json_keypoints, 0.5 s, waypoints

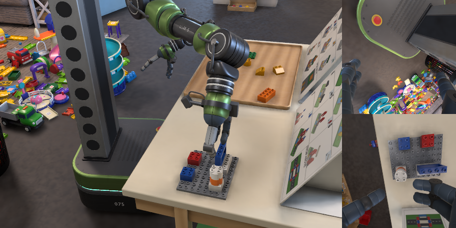R 474 -780 879, -3 -4 -100, 22 98 -5, 42, tips 0 -30 129, 12 29 131, -12 29 130. L 142 210 555, -50 -10 -86, -74 -47 48, 126, tips 0 75 145, 12 -74 147, -12 -74 147. Base. Camera 505 -1519 1478, -14 82 -56, 99 13 -6
{"right": {"points": [478.1, -775.0, 998.7, 467.5, -810.6, 880.5, 481.0, -749.9, 877.3], "thumb": [0.0, -30.1, 129.2], "index": [11.5, 29.4, 130.7], "middle": [-11.5, 29.2, 130.3]}, "left": {"points": [201.1, 221.9, 658.6, 87.4, 176.0, 590.0, 195.8, 244.7, 520.1], "thumb": [0.0, 75.2, 145.4], "index": [11.5, -74.1, 146.5], "middle": [-11.5, -74.1, 146.5]}, "base": [0.0, 0.0, 0.000]}

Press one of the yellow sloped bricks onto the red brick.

{"right": {"points": [481.0, -761.9, 999.7, 470.3, -797.8, 881.5, 483.8, -736.5, 878.3], "thumb": [0.0, -29.8, 128.7], "index": [11.5, 30.0, 130.5], "middle": [-11.5, 29.3, 130.2]}, "left": {"points": [201.8, 221.9, 660.8, 88.1, 175.9, 592.3, 196.4, 244.5, 522.3]}, "base": [0.1, -0.1, 0.000]}
